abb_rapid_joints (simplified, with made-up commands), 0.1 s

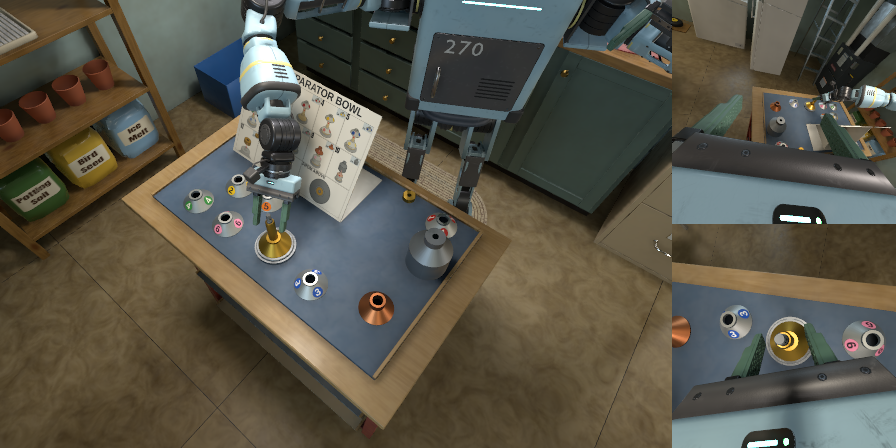R joints 114 58 -131 89 -111 37 53, 577 -442 125, 55 -6 -83, -12 -99 0, 55. L joints 82 54 -26 125 -93 74 30, 421 184 521, 64 -66 -39, -67 -73 13, 110. Torso joints 513. Base. Camera 1064 -186 903, -55 -11 -83, -19 98 0
T_ROB_R: MoveAbsJ [113.6,57.9,-131.1,89.1,-110.6,36.6,53.0], v10, fine, tool0;
T_ROB_R: g_MoveTo 55.3;
T_ROB_L: MoveAbsJ [82.1,54.4,-26.3,125.2,-93.4,73.8,29.7], v10, fine, tool0;
T_ROB_L: g_MoveTo 110.0;
Set_torso [513.2];
Set_base [0.0,0.0,0.0];

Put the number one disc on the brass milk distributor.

T_ROB_R: MoveAbsJ [114.2,60.2,-129.1,92.1,-111.7,39.4,52.9], v150, fine, tool0;
T_ROB_L: MoveAbsJ [81.9,54.4,-26.3,125.2,-93.4,73.8,29.7], v10, fine, tool0;
Set_base [-0.2,-0.1,0.0];
